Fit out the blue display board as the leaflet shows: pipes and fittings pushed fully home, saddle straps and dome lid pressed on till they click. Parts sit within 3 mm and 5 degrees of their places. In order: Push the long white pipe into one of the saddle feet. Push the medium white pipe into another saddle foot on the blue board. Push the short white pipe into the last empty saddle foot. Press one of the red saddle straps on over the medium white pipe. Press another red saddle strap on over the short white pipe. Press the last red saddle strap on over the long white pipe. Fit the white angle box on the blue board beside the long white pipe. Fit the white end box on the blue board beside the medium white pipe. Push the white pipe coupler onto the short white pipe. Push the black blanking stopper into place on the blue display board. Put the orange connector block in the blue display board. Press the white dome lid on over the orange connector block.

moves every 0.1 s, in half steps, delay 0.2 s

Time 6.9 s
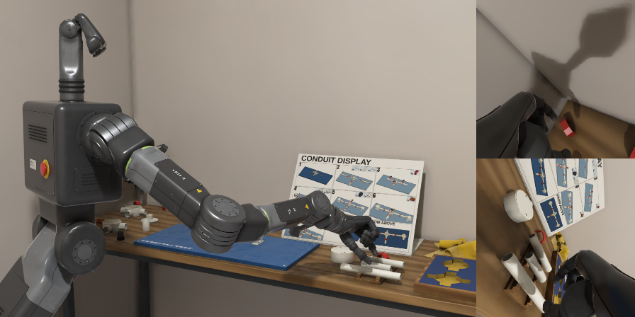C508 R583610602558579481554480582018t515524624i515570626m506544575r490540566l479539559e486571538 L400609819502600503547501412033t515486625i515420625m506457574r490460566l478461559e363580733

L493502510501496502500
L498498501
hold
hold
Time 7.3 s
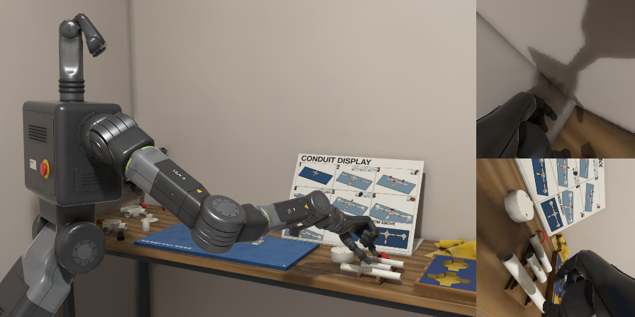C508 R583610602558579481554480582018t515524624i515570626m506544575r490540566l479539559e486571538 L397611824498600504552504415033t515486625i515420625m506457574r490460566l478461559e366576735

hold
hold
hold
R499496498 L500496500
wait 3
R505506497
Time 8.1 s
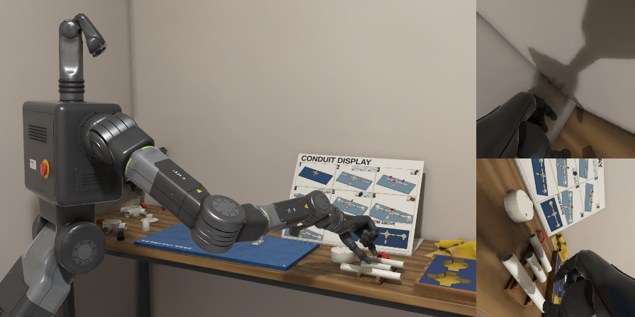C508 R583610602558579481554480581018t515524624i515570626m506544575r490540566l479539559e486571538 L397610824498600504552505414033t515486625i515420625m506457574r490460566l478461559e366576735

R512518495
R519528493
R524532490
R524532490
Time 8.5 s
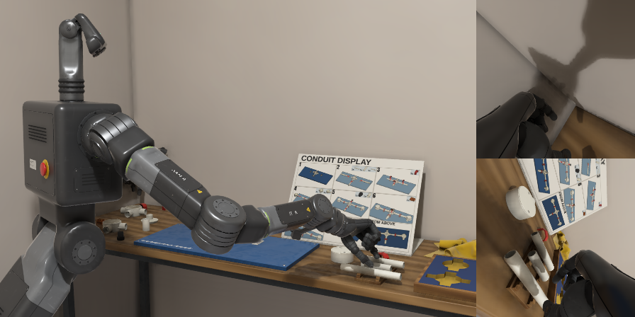C508 R585613602558579481554480581018t515524624i515570626m506544575r490540566l479539559e486571539 L397610824498600504552505414033t515486625i515420625m506457574r490460566l478461559e366576735

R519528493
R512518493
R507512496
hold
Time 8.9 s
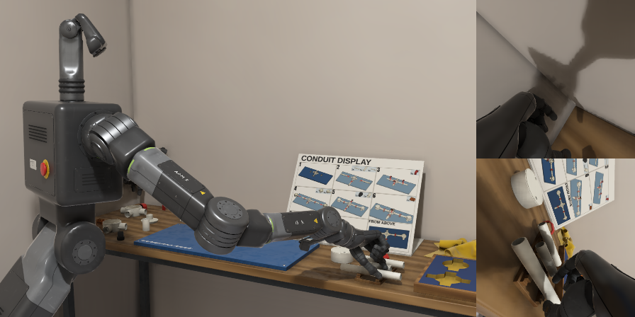C508 R590620600558579481554480581018t515524624i515570626m506544575r490540566l479539559e487573543 L397610824498600504552505414033t515486625i515420625m506457574r490460566l478461559e366576735

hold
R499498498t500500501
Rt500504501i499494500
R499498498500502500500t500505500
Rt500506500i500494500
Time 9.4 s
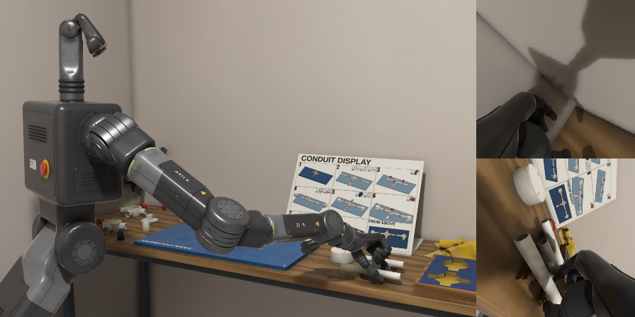C508 R591621600558579481554480581018t515524624i515570626m506544575r490540566l479539559e488573544 L397610824498600504552505414033t515486625i515420625m506457574r490460566l478461559e366576735

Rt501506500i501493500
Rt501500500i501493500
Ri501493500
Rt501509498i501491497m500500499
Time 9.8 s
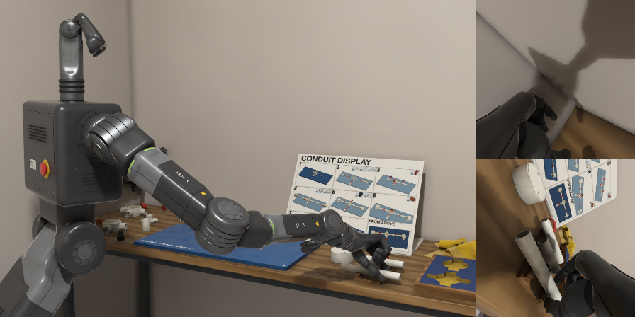C508 R591621599558579480555480581008t515529625i515562626m506544575r490540566l479539559e488574544 L397610824498600504552505414033t515486625i515420625m506457574r490460566l478461559e366576735

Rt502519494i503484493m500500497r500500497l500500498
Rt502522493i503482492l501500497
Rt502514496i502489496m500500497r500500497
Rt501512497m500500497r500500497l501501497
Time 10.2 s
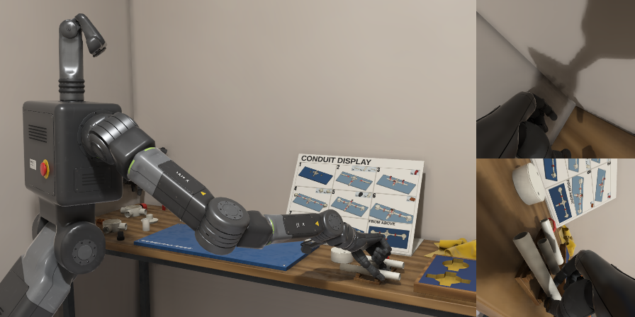C508 R591621599558579480555480581006t515530624i516559625m506544573r490540564l479539558e488574544 L397610824498600504552505414033t515486625i515420625m506457574r490460566l478461559e366576735

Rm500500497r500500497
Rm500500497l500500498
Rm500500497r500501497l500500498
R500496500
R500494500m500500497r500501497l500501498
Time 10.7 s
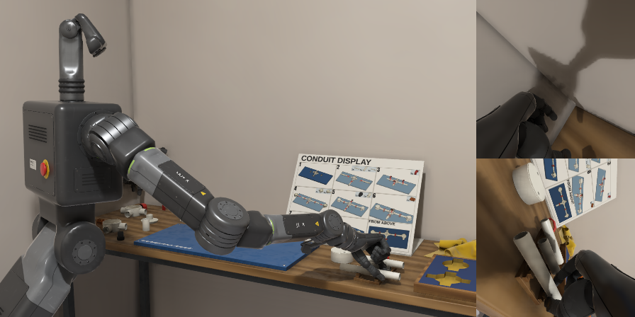C508 R591621599558579480555480581007t515530624i516559625m506544569r490540560l479539554e488574544 L397610824498600504552505414033t515486625i515420625m506457574r490460566l478461559e366576735

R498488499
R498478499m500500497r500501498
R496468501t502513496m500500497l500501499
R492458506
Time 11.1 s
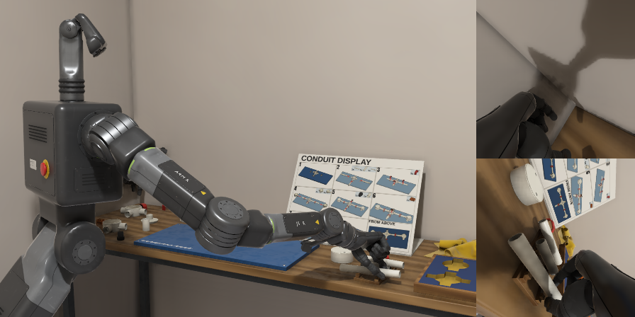C508 R591619600558579480555480581007t515530624i516559625m506544565r490541557l479540552e488573544 L397610824498600504552505414033t515486625i515420625m506457574r490460566l478461559e366576735

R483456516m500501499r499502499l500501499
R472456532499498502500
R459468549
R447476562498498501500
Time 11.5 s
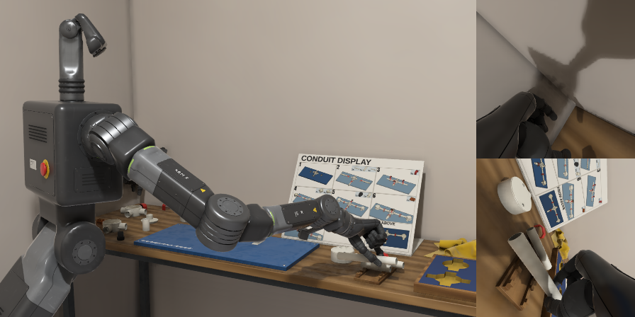C508 R588612602558579480555480581007t515530624i516559625m506545563r490542556l478541551e488571542 L397610824498600504552505414033t515486625i515420625m506457574r490460566l478461559e366576735

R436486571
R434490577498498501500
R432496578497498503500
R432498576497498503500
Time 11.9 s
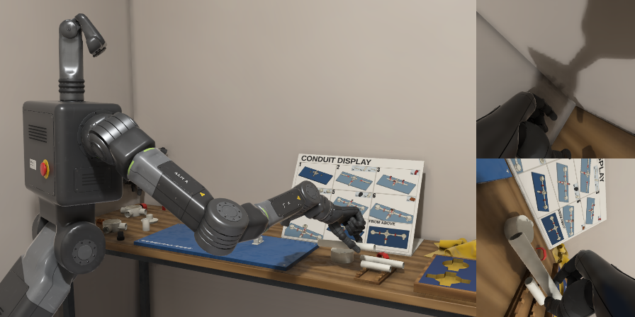C508 R576607617557580480554482582007t515530624i516560625m506545563r490543556l478542551e487574544 L397610824498600504552505414033t515486625i515420625m506457574r490460566l478461559e366576735

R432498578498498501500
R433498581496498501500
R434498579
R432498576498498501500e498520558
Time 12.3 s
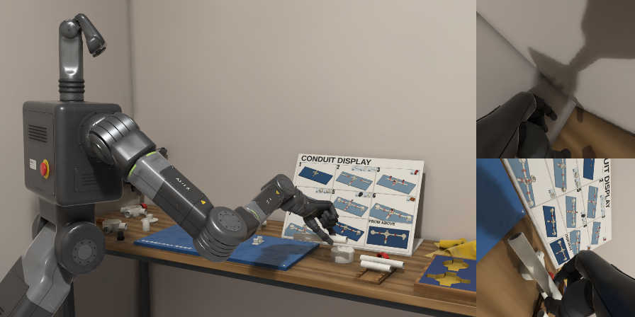C508 R562607634556580479553485583007t515530624i516560625m506545563r490543556l478542551e486581553 L397611824498600504552505414033t515486625i515420625m506457574r490460566l478461559e366576735

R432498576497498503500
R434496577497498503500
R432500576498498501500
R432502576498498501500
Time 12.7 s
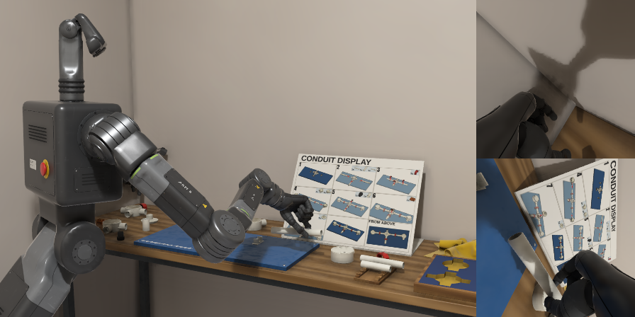C508 R547607652555580478552488585007t515530624i516560625m506545563r490543556l478542551e486586567 L397611824498600504552505414033t515486625i515420625m506457574r490460566l478461559e366576735

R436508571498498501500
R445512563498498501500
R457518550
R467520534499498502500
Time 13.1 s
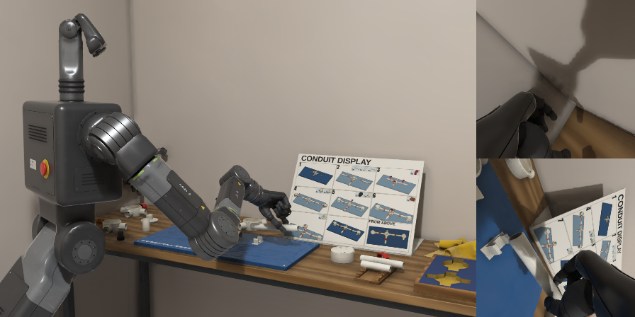C508 R533609669555580477551490586007t515530624i516560625m506545563r490543556l478542551e482590582 L397611824498600504552504414033t515486625i515420625m506457574r490460566l478461559e366576735

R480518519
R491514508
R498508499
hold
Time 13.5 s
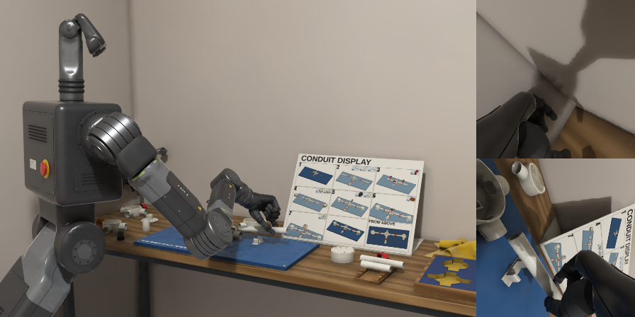C508 R527613676554581476550492586007t515530624i516560625m506545563r490543556l478542551e478592590 L397611824498600504552504414033t515486625i515420625m506457574r490460566l478461559e366576735

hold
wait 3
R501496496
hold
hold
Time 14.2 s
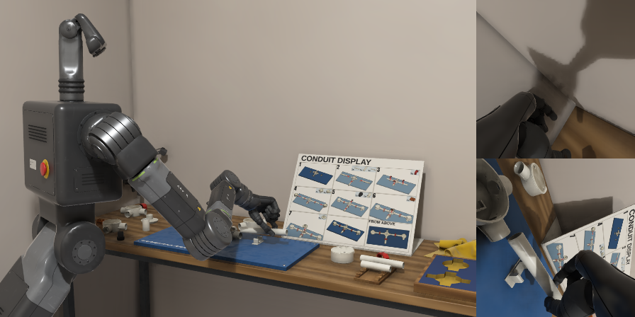C508 R527614676554581476550491586007t515530624i516560625m506545563r490543556l478542551e478593590 L397611824498600504552504414033t515486625i515420625m506457574r490460566l478461559e366576735

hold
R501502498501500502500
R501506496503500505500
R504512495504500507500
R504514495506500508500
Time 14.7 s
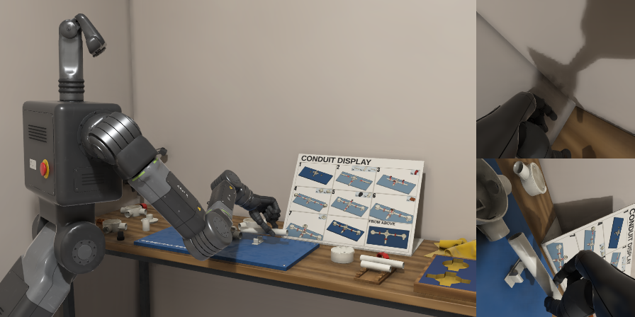C508 R527614676553582477550492586007t515530624i516560625m506545563r490543556l478542551e478593590 L397611824498600504552504414033t515486625i515420625m506457574r490460566l478461559e366576735

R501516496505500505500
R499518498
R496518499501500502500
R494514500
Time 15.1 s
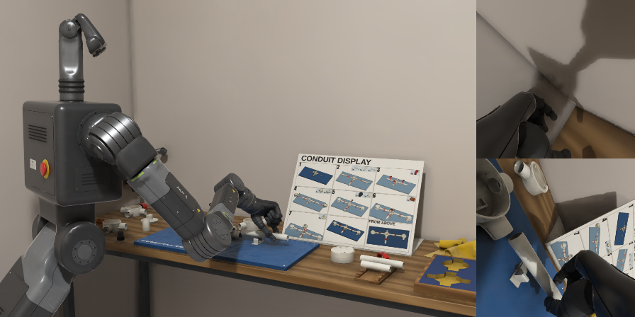C508 R527619675549585479551491586007t515530624i516560625m506545563r490543556l478542551e477594588 L397611824498600504552504414033t515486625i515420625m506457574r490460566l478461559e366576735

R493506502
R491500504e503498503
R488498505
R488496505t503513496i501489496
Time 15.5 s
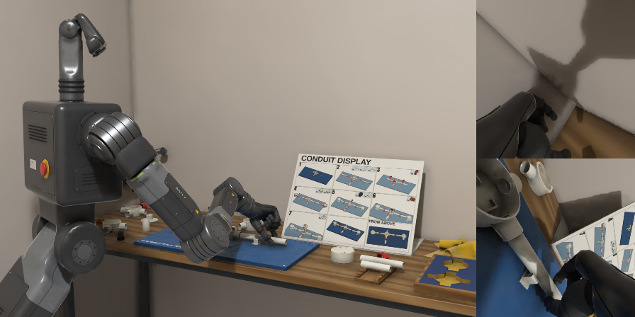C508 R526621676548585480551491586007t515530624i516560625m506545563r490543556l478542551e476594588 L397611824498600504552504414033t515486625i515420625m506457574r490460566l478461559e366576735

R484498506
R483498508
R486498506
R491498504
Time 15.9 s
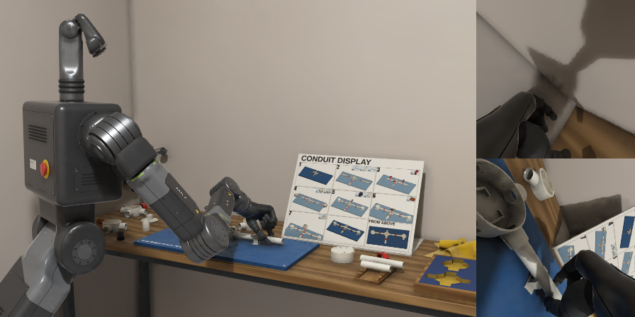C508 R523621678549585480551491586007t515531624i516560625m506545563r490543556l478542551e476595590 L397611824498600504552504414033t515486625i515420625m506457574r490460566l478461559e366577735

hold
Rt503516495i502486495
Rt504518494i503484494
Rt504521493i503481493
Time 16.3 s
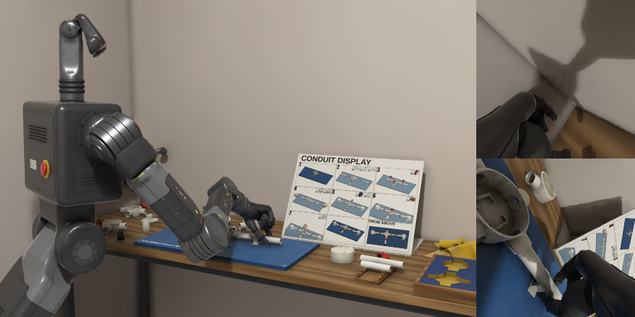C508 R522621679549585479551491586007t515531624i516560625m506545563r490543556l478542551e475595591 L397611824498600504552504414033t515486625i515420625m506457574r490460566l478461559e366577735

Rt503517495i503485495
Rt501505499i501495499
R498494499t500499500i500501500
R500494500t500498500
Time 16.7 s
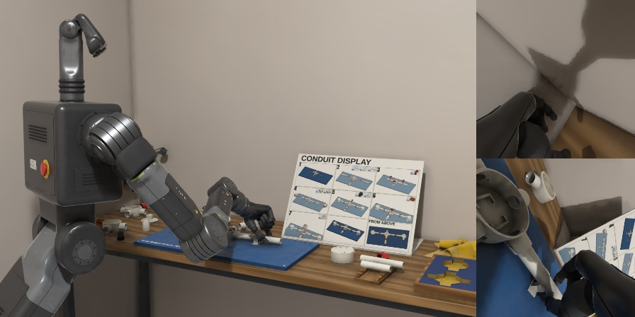C508 R522621679549585479551491586006t514531624i516560625m506545563r490543556l478542551e475595591 L397611824498600504552504414033t515486625i515420625m506457574r490460566l478461559e366577735

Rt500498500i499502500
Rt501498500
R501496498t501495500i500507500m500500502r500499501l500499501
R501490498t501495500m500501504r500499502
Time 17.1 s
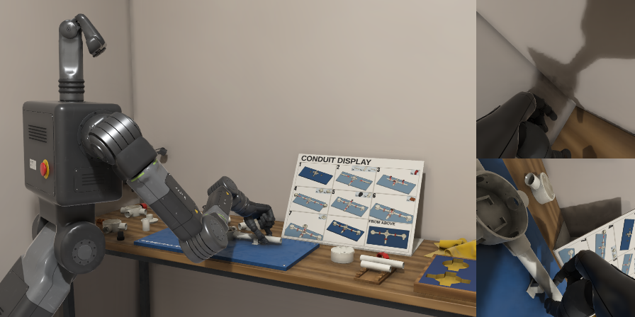C508 R522621679549585480551491586010t514528624i515562626m506545563r490543556l478542551e475595591 L396611824498600504552504414033t515486625i515420625m506457574r490460566l478461559e366577735

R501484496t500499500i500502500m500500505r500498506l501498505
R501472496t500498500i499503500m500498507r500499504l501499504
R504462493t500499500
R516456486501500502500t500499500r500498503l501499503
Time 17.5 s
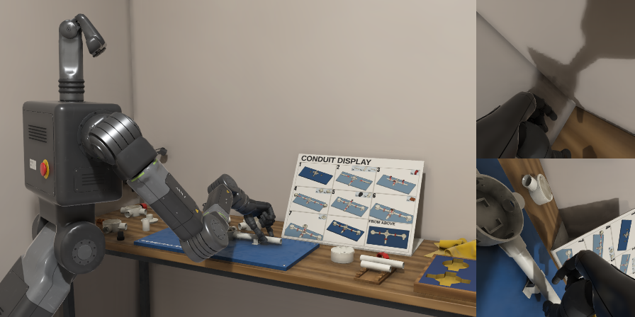C508 R522617679548585480551491586017t515525624i515568626m506545569r490541561l478540555e476594591 L397611824498600504552504414033t515486625i515420625m506457574r490460566l478461559e366577735

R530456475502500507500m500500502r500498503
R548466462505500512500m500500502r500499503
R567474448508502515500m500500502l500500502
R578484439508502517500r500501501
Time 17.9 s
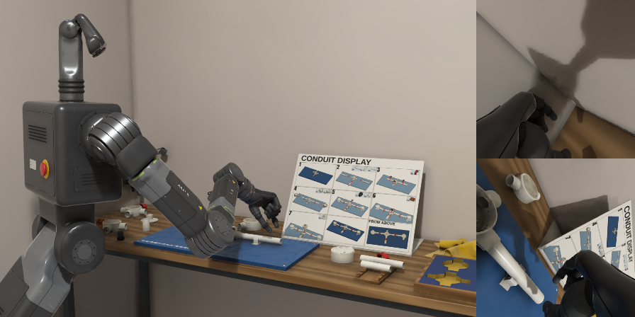C508 R528609674544588482551492586018t515523624i515570626m507543573r490539564l479539558e481591588 L397611824498600504552504414033t515486625i515420625m506457574r490460566l478461559e366577735

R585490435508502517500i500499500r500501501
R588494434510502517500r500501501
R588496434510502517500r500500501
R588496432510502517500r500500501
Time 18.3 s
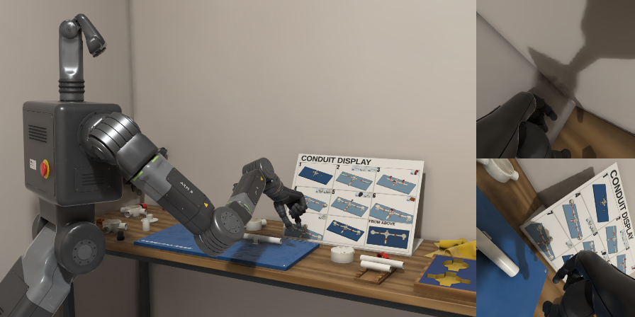C508 R546607661532594487553494584018t515523624i515570626m507543574r490540565l479539559e487586579 L397611824498600504552504414033t515486625i515420625m506457574r490460566l478461559e366577735

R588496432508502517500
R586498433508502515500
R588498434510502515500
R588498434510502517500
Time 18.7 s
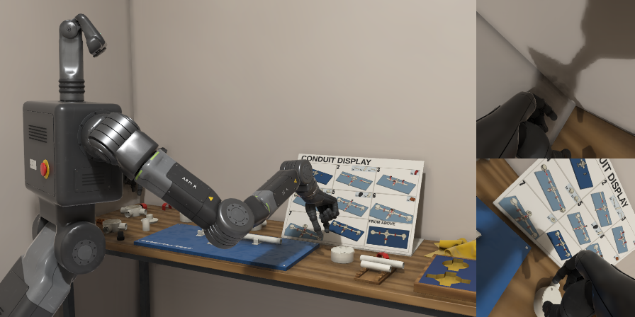C508 R565607647519598492555496583018t515523624i515570626m507543574r490540566l479539559e493579573 L397611824498600504552504414033t515486625i515420625m506457574r490460566l478461559e366577735

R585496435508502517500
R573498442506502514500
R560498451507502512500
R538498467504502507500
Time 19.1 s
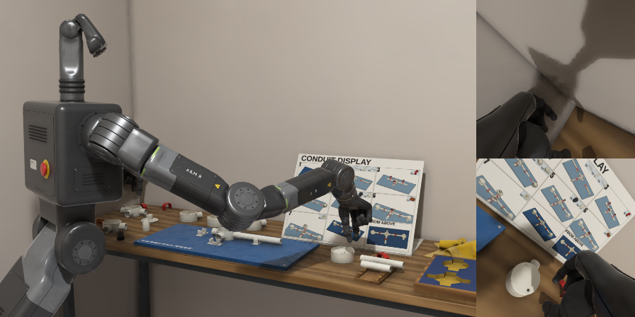C508 R581607635508600498556497582018t515523624i515570626m507543574r490540566l479539559e498571576 L397611824498600504552505414033t515486625i515420625m506457574r490460566l478461559e366577735

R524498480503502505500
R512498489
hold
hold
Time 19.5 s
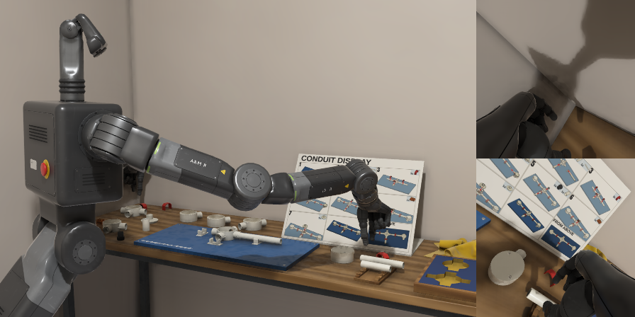C508 R589607629501600502557498582018t515523624i515570626m507543574r490540566l479539559e503559582 L397611824498600504552504414033t515486625i515420625m506457574r490460566l478461559e366577735

hold
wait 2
R496500499
hold
hold
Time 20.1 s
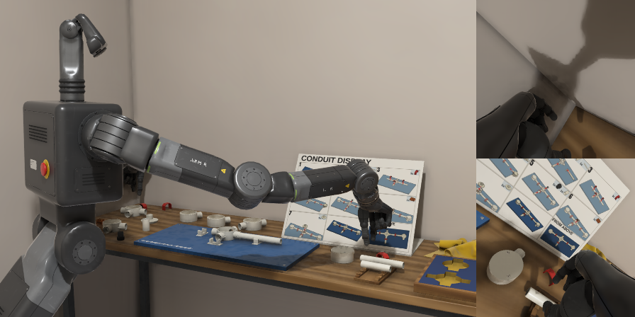C508 R589607629502600502558498582018t515523624i515570626m507543574r490540566l479539559e503559582 L397611824498600504552505414033t515486625i515420625m506457574r490460566l478461559e366577735

hold
R498510499
R498522499
R496536501
R496544501
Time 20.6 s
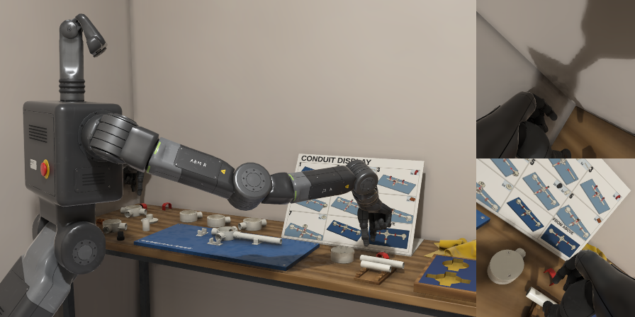C508 R589608629502600502558498582018t515523624i515570626m507543574r490540566l479539559e503560582 L397610824498600504552504414033t515486625i515420625m506457574r490460566l478461559e366577735

R498542501
R500532500
R498522499
R498514499
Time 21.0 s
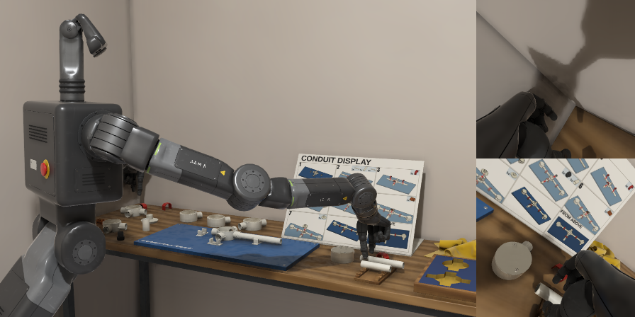C508 R588618629501600502557498582018t515523624i515570626m507543574r490540566l479539559e503560586 L397611824498600504552504414033t515486625i515420625m506457574r490460566l478461559e366577735

R499506498
hold
hold
Rt500503500i500495499
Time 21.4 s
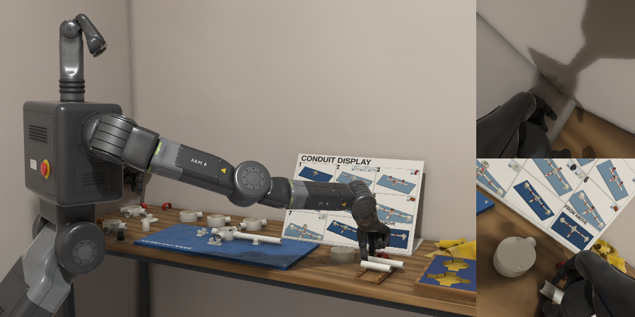C508 R588621629502600502557498582018t515523624i515570626m507543574r490540566l479539559e503560587 L397611824498600504552504414033t515486625i515420625m506457574r490460566l478461559e366577735

Rt500505500i500493500
hold
Rt500504500i501495500
Rt500504500i501493500
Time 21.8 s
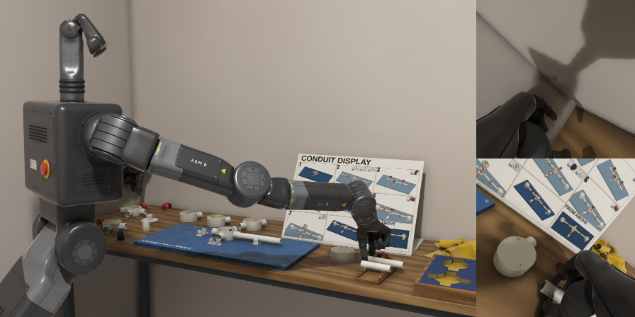C508 R588621629502600502558498582012t515527624i515565626m507543574r490540566l479539559e503560587 L397611824498600504552504414033t515486625i515420625m506457574r490460566l478461559e366577735

Rt500504500i501494500
Rt500501500i500498499
Rt501510497i502490496m500500499r500500499l500501499
Rt502521493i503480492m500500497r500500497l501500497
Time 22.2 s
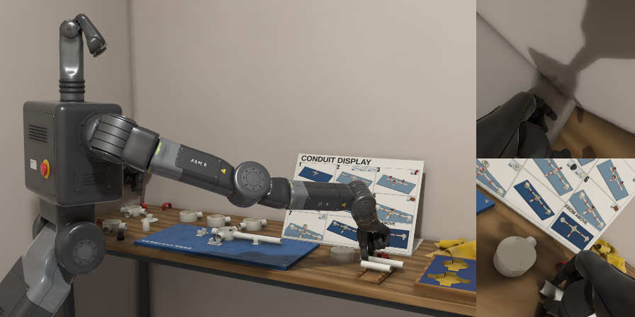C508 R588621629502600502558498582008t515529625i516561626m507543574r490540566l479539559e503560587 L397611824498600504552504414033t515486625i515420625m506457574r490460566l478461559e366577735

Rt503527490i504475489
Rm500500497r500500497l501501497
Rt503526490i505475489m500500497r500500497l501500497
Rm500500497l500500498
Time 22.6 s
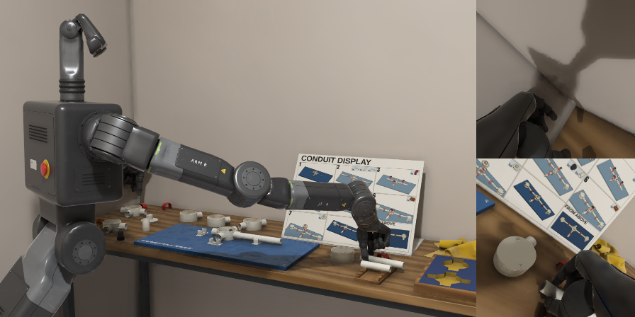C508 R588621629502600502558498582005t515531624i516559625m507543571r490540564l479539557e503560587 L397611824498600504552504414033t515486625i515420625m506457574r490460566l478461559e366577735

Rm500500497r500500497l500500498
hold
R498494499t505525490m500500497r500501497l500501498
R498490499
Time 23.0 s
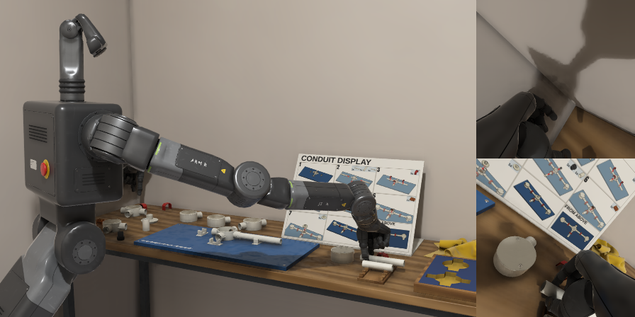C508 R588621629502600502558498582004t514532624i516559625m507543568r490540560l479539554e503560587 L397611824498600504552504414033t515486625i515420625m506457574r490460566l478461559e366577735

R499484498
R499474498m500501498r500501498l500501499
R493462502
R483458508
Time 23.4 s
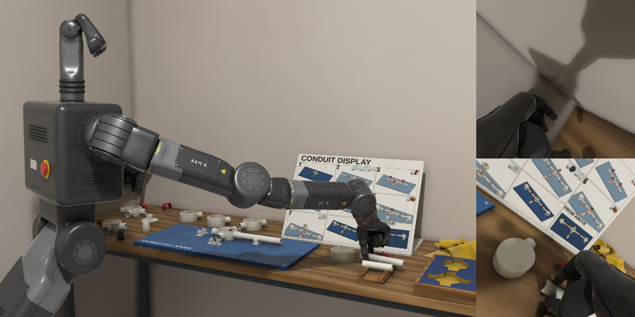C508 R588620629502600502557498582004t515532624i516559625m507544565r490541558l479540552e503560586 L397611824498600504552504414033t515486625i515420625m506457574r490460566l478461559e366577735

R468458518500498500500i505474488m500501498r500502499l500501499
R452464528
R434474541502498501500
R422482548e476542468
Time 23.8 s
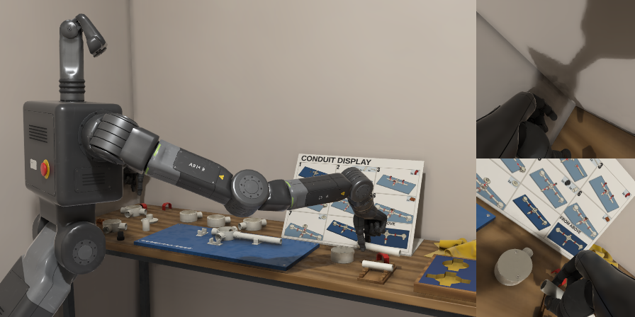C508 R585611631502600501557498582005t516532624i516559625m507545563r490542556l478541551e501565580 L397611824498600504552504414033t515486625i515420625m506457574r490460566l478461559e366577735

R414488554502498501500
R411492558502498501500
R411496558502498499500
R413498556502498501500
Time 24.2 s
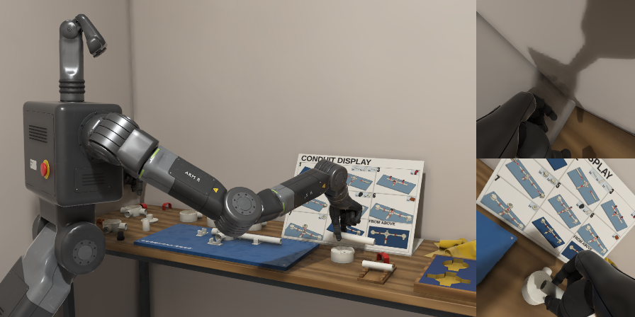C508 R569607642502600502556497583005t516532624i516559625m507545562r490543556l478542551e496575574 L397611824498600504552504414033t515486625i515420625m506457574r490460566l478461559e366577736

R413498556502498501500
R413498556502498501500
R413498556502498501500
R411498556
